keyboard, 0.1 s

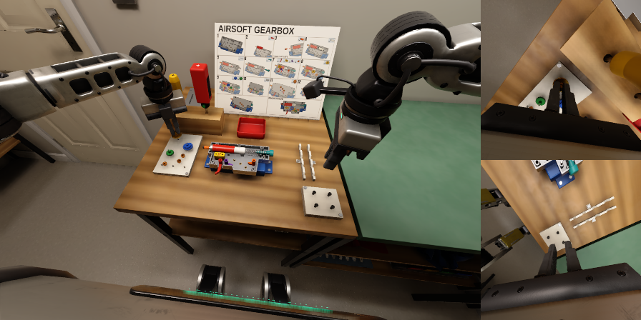R 193 286 226, 0 100 0, 37 0 93, 18. L -216 382 424, 0 100 0, 92 0 40, 6. Base. Head 6 52. Camera 438, 0 79 62, 100 0 0

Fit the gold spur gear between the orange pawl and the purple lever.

L> d13 r19 s7 x6
